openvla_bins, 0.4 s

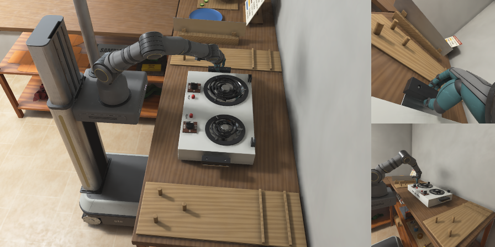R 164 -269 1680, 9 61 79, 45 -73 52, 21, tips 9 20 103, 19 50 105, 4 57 103. Base. Camera 1140, 0 -67 -74

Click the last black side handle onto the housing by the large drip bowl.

129 117 117 129 129 128 20 128 128 128 128 128 128 128 128 128 128 128 128
